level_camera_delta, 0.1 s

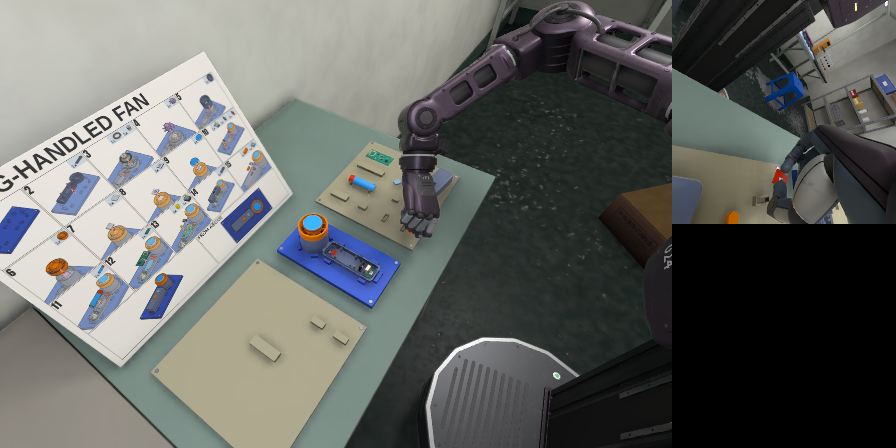R 131 543 399, -28 95 -15, 33 -5 -94, 5, tips 14 26 91, 15 49 92, 5 38 53, -8 35 47, -18 35 43. Base. Camera 561, -2 79 61, 100 2 0

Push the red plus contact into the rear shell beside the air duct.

R493501499504481492495t501506498i501494497m500500500r500499500l500500500
